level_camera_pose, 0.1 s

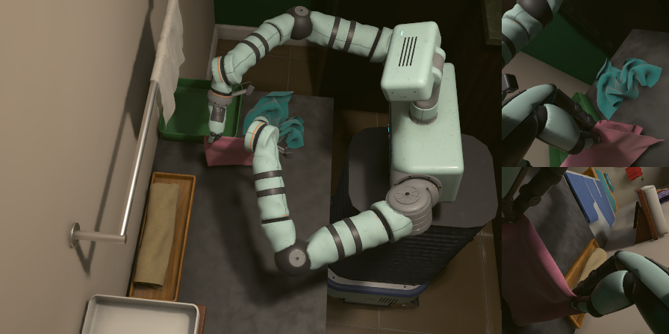R -85 1313 774, -26 97 -1, -9 -4 -100, 0, tips 12 29 105, 18 40 105, 4 41 106. L 37 1314 775, -16 99 4, -9 3 -100, 0, tips 12 -27 104, 17 -38 104, 5 -38 106. Base. Camera 1471, 1 89 46, 100 -2 0
R479828444474597499491496400000t500500500i500500500m500500500 L509829444484599504491503400000t500500500i500500500m500500500 B500500500

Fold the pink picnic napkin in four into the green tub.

R476828444472596499492496400000t502521492i498488495m500493496 L507829444484599505491503400000t503483494i499510495m499505497
